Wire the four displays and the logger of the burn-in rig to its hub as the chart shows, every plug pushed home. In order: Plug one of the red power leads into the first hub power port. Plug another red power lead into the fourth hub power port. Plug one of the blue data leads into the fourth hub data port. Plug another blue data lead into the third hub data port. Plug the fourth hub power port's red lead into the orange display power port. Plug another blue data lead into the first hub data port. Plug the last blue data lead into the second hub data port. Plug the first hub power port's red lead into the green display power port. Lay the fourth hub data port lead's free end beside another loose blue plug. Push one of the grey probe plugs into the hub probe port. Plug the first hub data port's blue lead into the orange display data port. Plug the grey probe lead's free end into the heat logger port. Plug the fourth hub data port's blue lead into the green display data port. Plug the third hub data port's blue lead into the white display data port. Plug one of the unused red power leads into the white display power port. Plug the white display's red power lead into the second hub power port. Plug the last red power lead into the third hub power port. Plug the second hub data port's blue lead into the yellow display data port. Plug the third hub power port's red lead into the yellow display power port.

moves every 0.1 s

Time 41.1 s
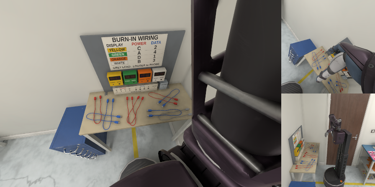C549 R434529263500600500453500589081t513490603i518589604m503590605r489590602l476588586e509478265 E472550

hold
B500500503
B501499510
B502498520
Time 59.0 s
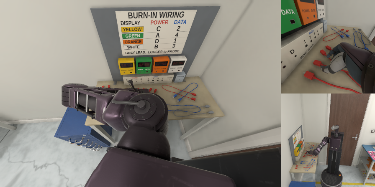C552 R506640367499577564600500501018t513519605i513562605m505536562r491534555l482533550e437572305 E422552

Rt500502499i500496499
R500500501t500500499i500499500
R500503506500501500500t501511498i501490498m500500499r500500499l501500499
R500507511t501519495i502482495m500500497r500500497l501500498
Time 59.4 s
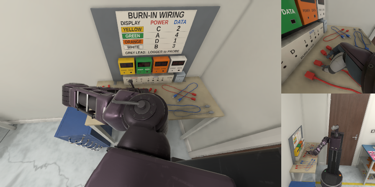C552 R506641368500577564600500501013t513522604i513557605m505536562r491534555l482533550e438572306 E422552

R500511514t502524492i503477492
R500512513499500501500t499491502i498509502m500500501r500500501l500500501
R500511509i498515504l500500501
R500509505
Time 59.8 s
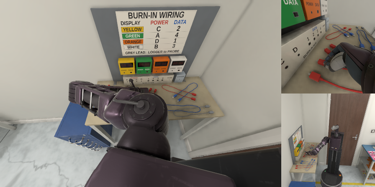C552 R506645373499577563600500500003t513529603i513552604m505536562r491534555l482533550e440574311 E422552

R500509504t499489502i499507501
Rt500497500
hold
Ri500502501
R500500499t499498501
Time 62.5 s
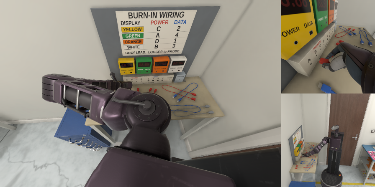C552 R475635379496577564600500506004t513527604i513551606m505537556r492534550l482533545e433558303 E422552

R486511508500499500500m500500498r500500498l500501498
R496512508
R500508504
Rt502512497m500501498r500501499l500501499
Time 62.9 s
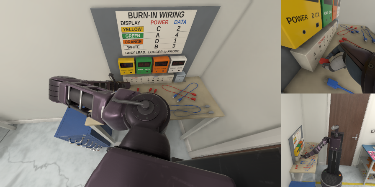C552 R472639381496577564600500506004t513527604i513551606m505537554r492534549l482534544e434562304 E422552

hold
hold
R501498501499503500500
R500498503498506500500r500501499l500501500
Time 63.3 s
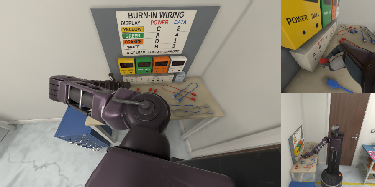C552 R473639382498577563600500504005t513527605i513551606m506538552r492535548l482534543e434562305 E422552

R499498505498505500500
R499499505
R499499505
R499499505
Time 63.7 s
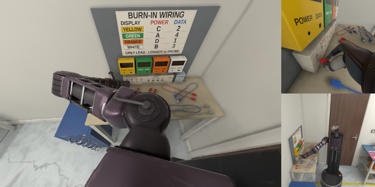C552 R472638384500578562600500500005t513527605i513551606m506538552r492535547l482535543e436560308 E422552

Rt502513496i502487496r499501500
Rt503515495i503485494
R499500502t503517494i503482493
Rt504518493i504480492
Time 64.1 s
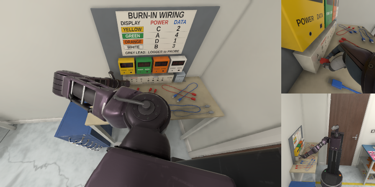C552 R472638385500578562600500500004t512528604i513551606m506538552r491536547l482535543e436560309 E422552

Rt505524490i505475489
R498500503t506530485i506469483
R497500504i505468482
R497500505t506530485
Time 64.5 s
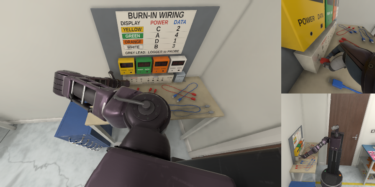C552 R472638385500578562600500500003t512529604i513551606m506538552r491536547l482535543e436560310 E422552

R496500506
R497501506
hold
hold
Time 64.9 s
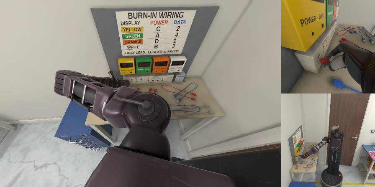C552 R471638386501578562600500500003t512530604i513551606m506538552r491536547l482535543e437560311 E422552

hold
R496501506
R495501507
R495501508
R495501509501499501500
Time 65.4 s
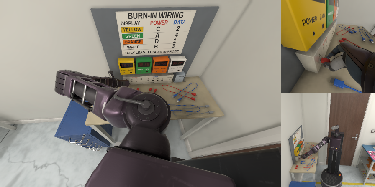C552 R471638387501578562600499499002t511530604i513552606m506538552r491536547l482535543e437561311 E422552

R494501510
R494501510t506529486
R494502509
hold
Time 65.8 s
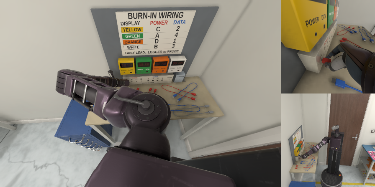C552 R470638388501578562600500499001t508532603i512554606m506538552r491536547l482535543e437561312 E422552

R495502508
hold
hold
R498500502500499500500t506520491i505472488
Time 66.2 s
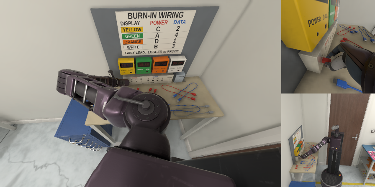C552 R470638388501578562600500499001t508533603i512554606m506538552r491536547l482535543e437561312 E422552

R500500499500500500500t502507498i501490498
R500499499t500499500i500501500
R500497499t500497500i499503500
R501490494t500495500i500505500
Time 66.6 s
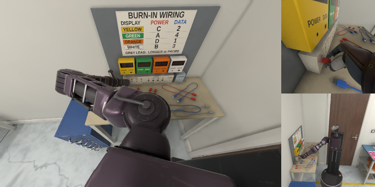C552 R471638387501578562600500499004t507530603i512557607m506538552r491536547l482535543e437560311 E422552

R504482489500501500500t503489501i500506499m500499504r500498502l501498502
R519480483500504500500t504491501i501503499r500499502l500499502
R535483481501508500500t504494501i500500499m500500505r500498506l500498504
R545488482501511500500i500498500m500500505
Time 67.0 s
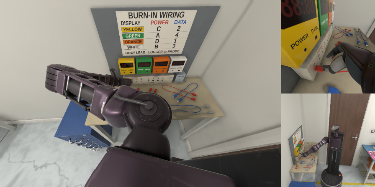C552 R478631382504578562600500494015t511521604i513561606m506537556r491534550l482534545e435553309 E422552

R549491483500512500500i500498500m500500505r500500503l500500502
R550493483500512500500m500500502r500500502l501500501
R550494482501512500500t501500500m500500502l501500501
R550496482501512500500r500500502
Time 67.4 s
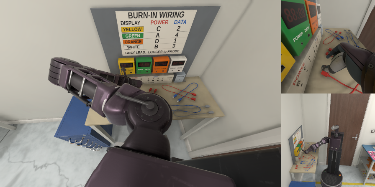C552 R499628375514578561597500477015t512520604i513559606m506537560r491534554l482533548e438551313 E422552

R550499482501512499500l500500501
R550500483500513499500m500500501l500500501
R548502484500512500500l500500501
R537515487500509500500l500500501
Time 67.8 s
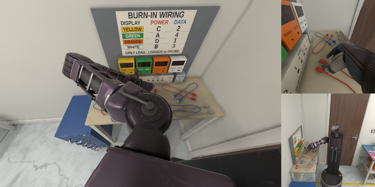C552 R520628368525577558592500460015t513520604i513559606m506537562r491534555l482533549e445552323 E422552

R524528490501506500500
R510529495
R503522498500501500500
R500511499
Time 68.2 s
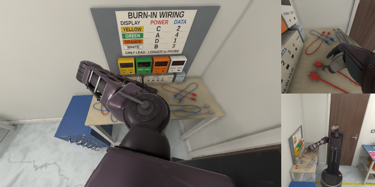C552 R527639366528577558589500455015t513520604i513559606m506537562r491534555l482533550e449563325 E422552

R500503499
hold
hold
R502504504500499500500
R505509509500498500500
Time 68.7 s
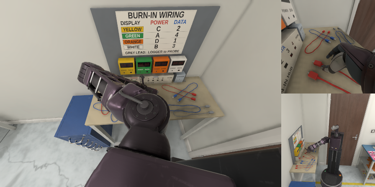C552 R527641366528577558590500456015t513520604i513559606m506537562r491534555l482533550e450564326 E422552

R506512512
R506512512500499500500
R504511508500499500500
R502509504
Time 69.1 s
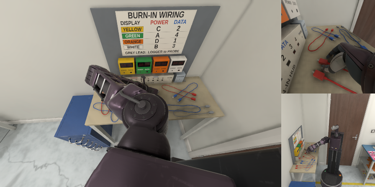C552 R529646371527577558590500457015t513520604i513559606m506537562r491534555l482533550e453569328 E422552

R501505501
hold
hold
Rt500504500i500495500
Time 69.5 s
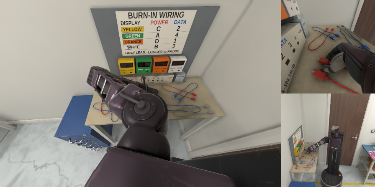C552 R529647372527577558591500457015t513520604i513559606m506537562r491534555l482533550e454570328 E422552

hold
Rt499505500i500494500
R499500500t499504500i500493499
Rt499504500i500493499
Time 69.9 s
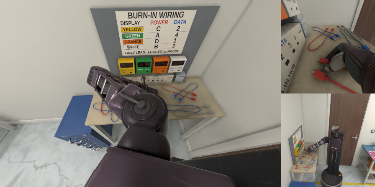C552 R529647372527577558591500457007t513525604i513553606m506537562r491534555l482533550e454570328 E422552

Rt499504500i500493500
Rt499503499i500497499
Rt500511497i502489496m500500498r500500499l501500499
Rt502519492i504482491m500500497r500500497l501500498
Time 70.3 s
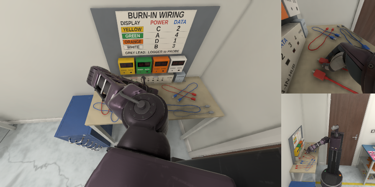C552 R529647372527577558591500458005t513526604i513550605m506537561r491534555l482533549e454570328 E422552

Rt502522491i504480491
Rt502522491i502480491m500500497l501500498
R500500499t501515495i500486495m500500497r500500498l501500498
R500495499t501513496i502488496r500500498
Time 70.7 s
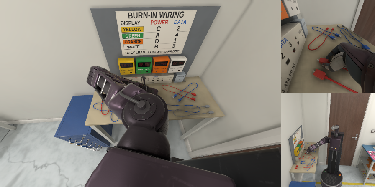C552 R529647372527577558591500458004t513527604i514550605m506537557r491534552l483533547e454570328 E422552

R500485499t500509498i500490497m500500497r500500498l500500498
R500472499i500490497r500500498l500500498
R499461499m500500498r500500498
R492460501500495499500t502510497m500500498r500501498l500501498
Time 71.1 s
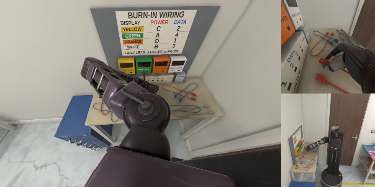C552 R529635372526577558591500458005t513526605i513550605m506537555r492534549l482533544e452561329 E422552

R480469505500488499500t502513496i502488496r500501498
R471482508500484500500t502515495i503486495m500501498
R467495509500481500500t501512496i502488496r500501499l500501499
R466504510501480500500t501510497i501490497r500501499
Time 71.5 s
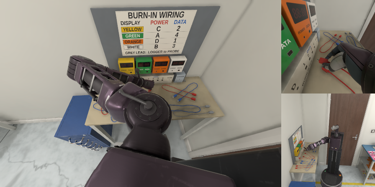C552 R516629375512577562598500481005t513527604i514550606m506538553r492535548l482535543e445555323 E422552

R465510510501480500500
R468514511500482500500r500501499
R474517512500485500500
R483518511500490500500
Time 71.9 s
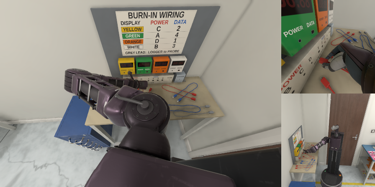C552 R504635381497577564600500505005t513527604i513551606m506538552r492536547l482535542e441563315 E422552

R492517510
R498511506
R500504502
hold
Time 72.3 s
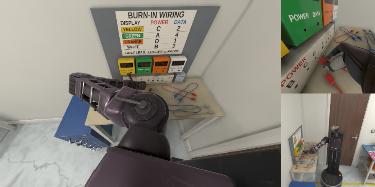C552 R502639383496577564600500507005t513527604i513551606m506538552r492536547l482535542e442568315 E422552

hold
R501497501
R501496503499500500500
R500497504498500500500
R499498505
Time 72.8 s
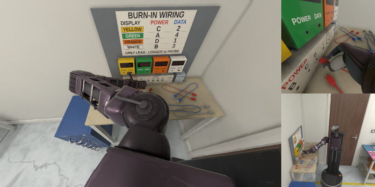C552 R502638384496578562600500507005t513527604i513551606m506538552r492536547l482535542e442566317 E422552

R498499505
R498499504
Ri502488496
R499500502t501513496i502486495
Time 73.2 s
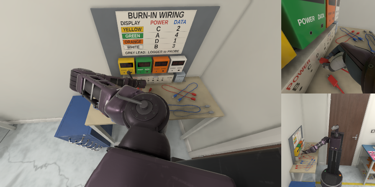C552 R502638386496578562600500507005t513527604i513551606m506538552r492536547l482535542e443565318 E422552

Rt501515495i503484494
Rt502517494i503482492
Rt503522491i505477489
R498500503t504529486i506471484
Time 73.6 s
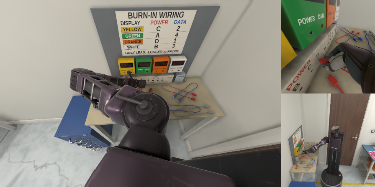C552 R502638386496578562600500507004t513527604i513550605m506538552r492536547l482535542e443565318 E422552

R498501504i506471484
R497501505t504530485i506470483
R496501506
hold
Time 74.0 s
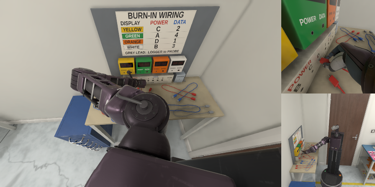C552 R502638388496578562600500506003t512529604i513550605m506538552r492536547l482535542e443565319 E422552

hold
hold
R495501505
R494501507t506528486
R494501508
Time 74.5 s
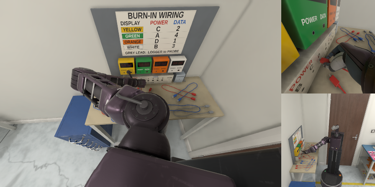C552 R501638388497578562600500506003t512529604i513551605m506538552r492536547l482535542e444565320 E422552

R494501509
R493502510
R493502510t505528486
hold
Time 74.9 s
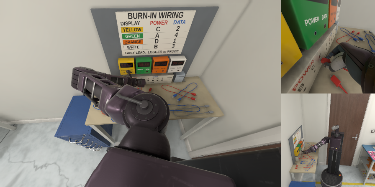C552 R501638389497578562600499506002t510530603i513552606m506538552r492536547l482535542e444564321 E422552

R494502509
hold
hold
R493503509
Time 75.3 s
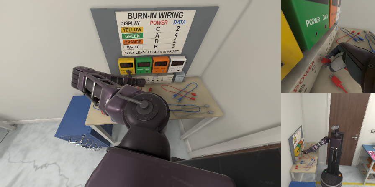C552 R501638390497578562600499505002t507531603i513553606m506538552r492536547l482535542e444564321 E422552

R492504510
hold
R493502507
hold
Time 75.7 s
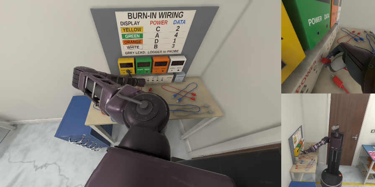C552 R501638390497578562600499505002t507531602i513553606m506538552r492536547l482535542e444564321 E422552

hold
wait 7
Re501502499
Re501503499
Re501503499
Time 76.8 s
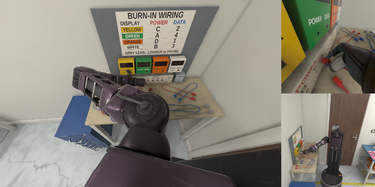C552 R501638390497578562600499505002t507531602i513553606m506538552r492536547l482535542e444565321 E422552

Re497514491
Re495521486
Re495534479
Re496546470
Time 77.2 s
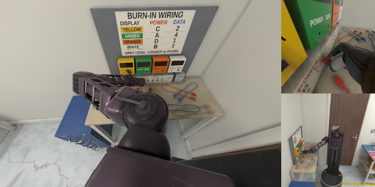C552 R500638391495578563600501508001t506533602i512555606m506538552r492536547l482535542e442570317 E422552

Re502553467
R495502504e510552470
Re517550474
Rt507519492i505472488e521546478
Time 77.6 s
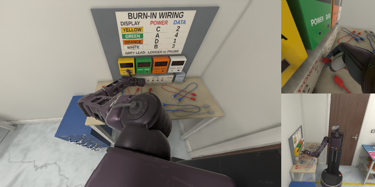C552 R500638391497578562600500506001t506533602i513555606m506538552r492536547l482535542e446591304 E422552

R498501500501499500500t502507498i501490498
R501500497501500500500t500499500i500501500e507513492
R502499497t500497500i500503500
R501497497t500496500i500505500
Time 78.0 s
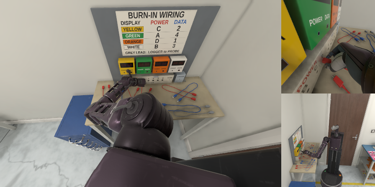C552 R501638390497578562600500505005t506530602i512557606m506538552r492536547l482535542e450599299 E422552

R502489492t503489501i500507499m500499504r500499504l500499503
R505481488500498500500t505489501i500503499m500498506r500499503
R518482487500492500500t505492501m500499506r500498506l500499505
R531488489500485500500t504497501i500499500m499500505r500500503l500499502
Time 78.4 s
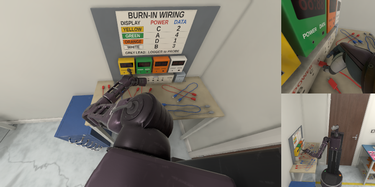C552 R504633386494578562599500510017t510520603i512561605m506536558r492535551l482534546e450599297 E422552

R539493492501481500500i500499500m499500504r500500503l500500501
R540495493501480500500r500500502l500500501
R539496493501479500500
R539496492501479500500m500501501
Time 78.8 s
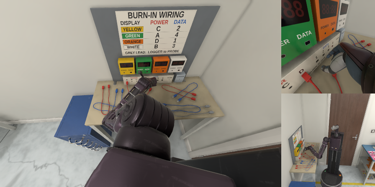C552 R520631383477578559593499537017t512519604i513561605m505536561r492534554l481533548e468615296 E422552

R539496491500479500500i500499500r500499501l501499502
R540497490500480501500
R540497488501480501500r500500501l500500501e572515492
R539498487501479501500l500500501e574509487
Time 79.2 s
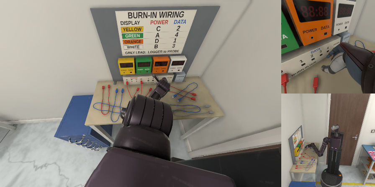C552 R536629379461577550578499563017t512519604i513561605m505537562r492533555l482533549e496624294 E422552

R539500485500479500500e576502482
R539501484500480500500e576495477
R539504482500480501500e575488473
R539505481501480501500e570480474
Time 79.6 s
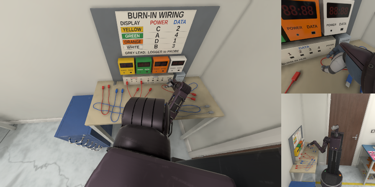C552 R551630372448578535556499583017t512519604i513561605m505537562r492534555l482532550e527622285 E422552

R539508480501480501500e566473476
R538510479500480501500e560467481
R538511477500481501500e553464488
R538512477500481501500e546462497
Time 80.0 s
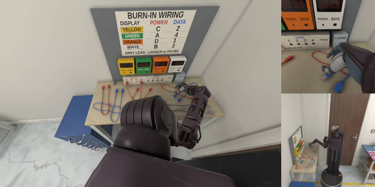C552 R567634363439577519529500596017t512519604i513561605m505537562r492534555l482532550e552610277 E422552

R537513477500481500500e539461508
R535513478500482500500e531461519
R527509483500486500500e521468523
R517506488500491500500e513477521
